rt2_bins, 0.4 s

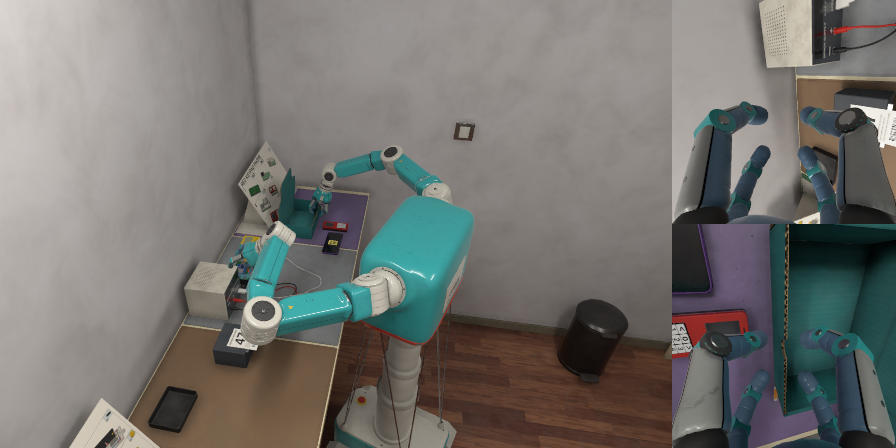R 609 -386 84, 25 9 -96, 88 -43 19, 44, tips 0 -29 123, 28 0 123, 0 29 123, -29 0 123. L 484 302 322, 68 14 -72, -35 -81 -48, 43, tips 0 29 123, 28 0 123, 0 -28 123, -28 0 123. Base. Camera -324 1164 1319, 38 -71 -59, -87 -49 2

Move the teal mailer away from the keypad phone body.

0 131 130 103 128 128 128 203 128 137 128 124 128 128 128 120 128 132 128 128 128 128 128 128 128 128 168 128 128 128 128 128 128 128 128 128 128 128 128 128 128 128
